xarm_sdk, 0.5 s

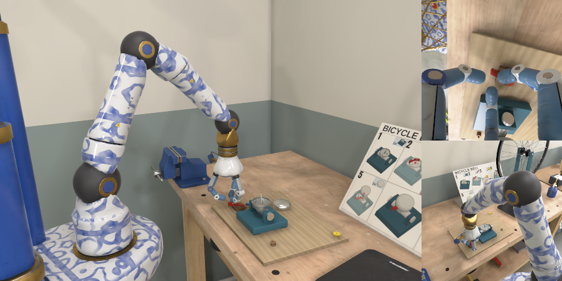R 445 -82 45, 0 0 -100, 77 -64 0, 20, tips 0 -18 132, 15 9 133, -15 9 133. Base. Camera -309 -766 527, 68 68 -27, 70 -71 -4
arm.set_servo_cartesian([445.1, -82.0, 45.2, -179.7, 0.1, 50.0])
arm.set_gripper_position(119)
arm.move_thumb(0.0, -18.2, 132.5)
arm.move_index(15.5, 8.8, 132.6)
arm.move_middle(-15.4, 8.9, 132.6)
base.move(0.0, 0.0, 0.0)

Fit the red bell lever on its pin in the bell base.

arm.set_servo_cartesian([445.0, -79.8, 22.0, -179.8, 0.0, 50.0])
arm.move_thumb(0.0, -17.8, 131.6)
arm.move_index(15.9, 8.7, 132.8)
arm.move_middle(-15.9, 8.8, 132.8)
